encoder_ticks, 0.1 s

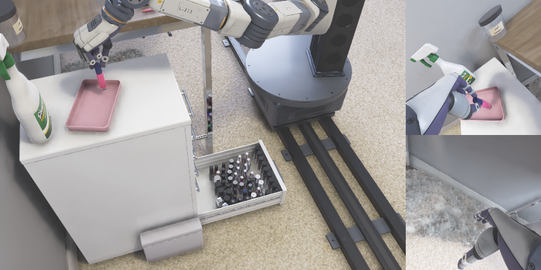R joints 74 38 -91 99 -139 67 -108, 610 -133 342, 0 0 -100, 100 0 0, 96, tips 15 -12 123, 21 106 124, 4 106 125, -13 107 122, -28 104 102. L joints -57 132 84 39 84 -77 5, 666 562 762, 8 3 -100, -95 -29 -9, 4, tips 15 -33 124, 16 -58 125, 7 -45 63, -10 -43 56, -22 -42 51. Torso joints 166. Base. Camera 397 1309 1376, 1 -64 -77, -100 2 -3
2890,2479,1017,3170,461,2806,818,96,15,-12,123,21,106,124,4,106,125,-13,107,122,-28,104,102,1397,3545,3006,2491,3005,1175,2109,4,15,-33,124,16,-58,125,7,-45,63,-10,-43,56,-22,-42,51,166,0,0,2048

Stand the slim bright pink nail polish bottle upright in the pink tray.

2890,2478,1017,3170,461,2806,818,96,15,-12,123,21,106,124,4,106,125,-13,107,122,-28,104,102,1394,3538,3004,2502,3005,1179,2115,0,17,-46,120,19,-45,120,7,-45,63,-10,-43,56,-21,-42,52,165,0,0,2048
